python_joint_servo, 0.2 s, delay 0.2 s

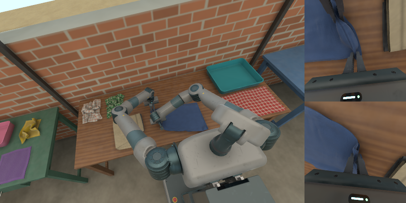R joints 74 -12 -114 83 -118 80 -76, 507 152 19, 26 -15 -95, 0 99 -15, 12. L joints 72 28 -99 77 -99 72 -129, 647 188 21, -7 0 -100, 1 100 0, 10. Torso joints 794. Base. Camera -56 225 1198, 56 -4 -83, -23 -97 -11
right.servo_j([1.288, -0.209, -1.996, 1.444, -2.058, 1.389, -1.331])
right.gripper.move(0.012)
left.servo_j([1.262, 0.490, -1.730, 1.336, -1.725, 1.264, -2.259])
left.gripper.move(0.010)
torso.move(0.794)
base.move(0.000, 0.000, 0.000)

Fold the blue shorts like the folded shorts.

right.servo_j([1.283, -0.207, -2.001, 1.440, -2.059, 1.388, -1.328])
right.gripper.move(0.005)
left.servo_j([1.262, 0.489, -1.730, 1.335, -1.726, 1.263, -2.260])
left.gripper.move(0.006)
